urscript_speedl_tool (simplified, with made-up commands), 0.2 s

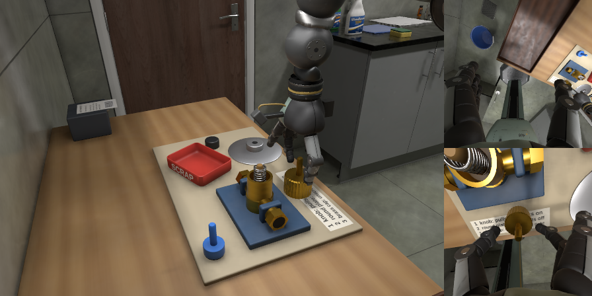R 137 354 538, 0 100 -1, -24 1 97, 62, tips 0 -41 145, 23 96 135, 0 39 146, -23 96 135. L 237 36 95, 0 100 0, -69 0 73, 126, tips 0 76 145, 23 -74 147, 0 -74 147, -23 -74 147. Camera 428, -2 50 87, 100 5 0

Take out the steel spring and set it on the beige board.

right: speedl(in_tool([0.074, -0.031, -0.114, -0.01, 0.01, 0.55]), a=5)
right: rq_move(173)
right: set_thumb([0.000, 0.028, 0.000])
right: set_index([0.000, 0.000, 0.000])
right: set_middle([0.000, -0.027, 0.000])
right: set_ring([0.000, 0.000, 0.000])
left: speedl(in_tool([0.000, 0.000, 0.000, 0.00, 0.00, 0.00]), a=5)
left: rq_move(0)
left: set_thumb([0.000, 0.000, 0.000])
left: set_index([0.000, 0.000, 0.000])
left: set_middle([0.000, 0.000, 0.000])
left: set_ring([0.000, 0.000, 0.000])
